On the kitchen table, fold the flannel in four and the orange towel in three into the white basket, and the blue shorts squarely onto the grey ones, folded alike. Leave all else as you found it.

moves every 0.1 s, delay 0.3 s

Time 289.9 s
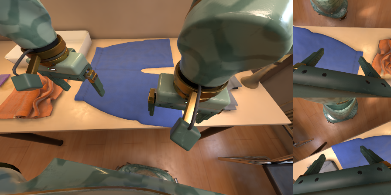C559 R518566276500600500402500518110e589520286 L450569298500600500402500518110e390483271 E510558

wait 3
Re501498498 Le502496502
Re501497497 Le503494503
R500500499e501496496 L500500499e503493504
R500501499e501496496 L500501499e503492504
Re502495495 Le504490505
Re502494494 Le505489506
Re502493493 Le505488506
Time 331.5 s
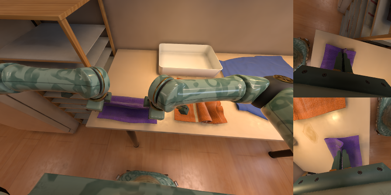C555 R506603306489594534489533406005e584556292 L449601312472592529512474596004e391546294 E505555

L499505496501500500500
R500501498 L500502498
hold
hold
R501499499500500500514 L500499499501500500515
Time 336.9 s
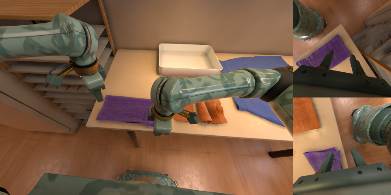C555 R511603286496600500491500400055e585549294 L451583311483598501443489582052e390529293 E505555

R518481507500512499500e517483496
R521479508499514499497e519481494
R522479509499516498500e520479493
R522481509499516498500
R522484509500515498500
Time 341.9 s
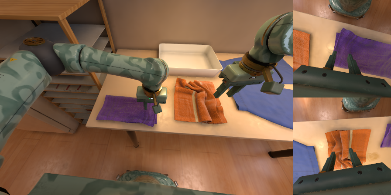C555 R573580308500600500400500491042e627527260 L505607308499600500401499510035e433541311 E505555

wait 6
L500499500
hold
hold
hold
L499502499
L498506499
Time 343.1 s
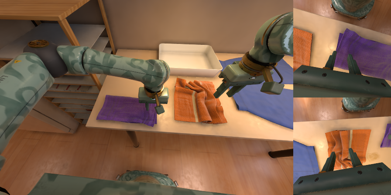C555 R573580308500600500400500491042e627527260 L507607308500600500400500508035e434542311 E505555

L498509500
L498510500
L498508500
L499505499
L500503499
L500503499
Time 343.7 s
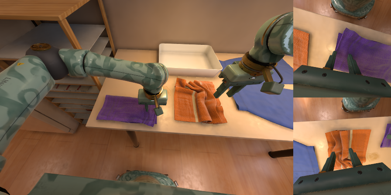C555 R573580308500600500400500491042e627527260 L506611308500600500400500508035e434544310 E505555

L500503500
L500503500
L500503499
hold
hold
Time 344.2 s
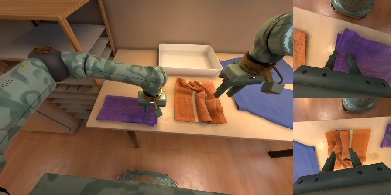C555 R573580308500600500400500491042e627527260 L506613308500600500400500508035e434546310 E505555

hold
L499502500500500500495
L498502500
L497502500500500500496
L497503500
L497503500500500501495
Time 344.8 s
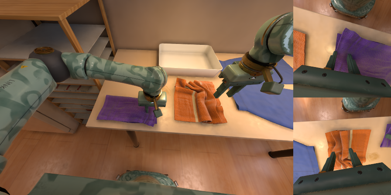C555 R573580308500600500400500491042e627527260 L506614308500600501400500508030e434546310 E505555

L496502500
L496503499500500500495
L496503499
L496503500500500500495
L496503500
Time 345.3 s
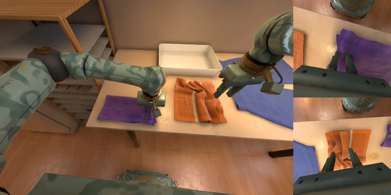C555 R573580308500600500400500491042e627527260 L505614309500600501400500508022e433546310 E505555

L496503500500499501495
L496503500
L496503500500500501496
L496503500
L496503500
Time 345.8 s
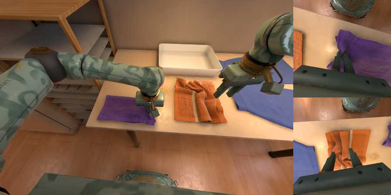C555 R573580308500600500400500491042e627527260 L503613308500600501400500508011e431546310 E505555

L495503500
hold
hold
hold
L498502500
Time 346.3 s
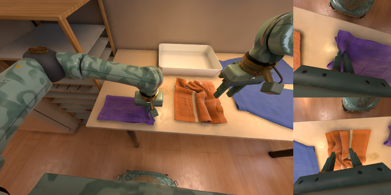C555 R573580308500600500400500491042e627527260 L502613309500600501400500508009e430546310 E505555

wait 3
L497498500500500499500
L494496500
L492492500499500498500
L492487500499500497500
L491484501500499497500
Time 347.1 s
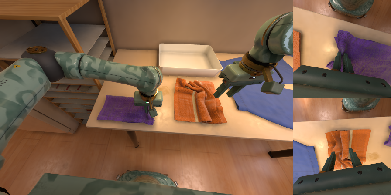C555 R573580308500600500400500491042e627527260 L501613309500600501400500508009e429545310 E505555

L492485501500499497500
L494488500499500497500
L495491500
L497495500
hold
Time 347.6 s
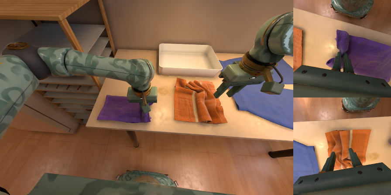C555 R573580308500600500400500491042e627527260 L497607309505600500400505508008e422542309 E505555

hold
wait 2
L498496500500500499500
L496491500500500497500
L492487500500500496500
L489485501500500496500
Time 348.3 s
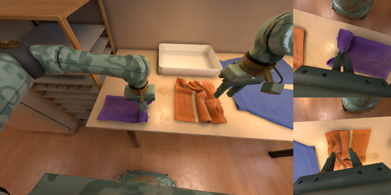C555 R573580308500600500400500491042e627527260 L496604309507600499401507508008e420541309 E505555

L488485501500500496500
L488486501500500495500
L487488502500500495500
L486489502500500495500
L485491501500500495500
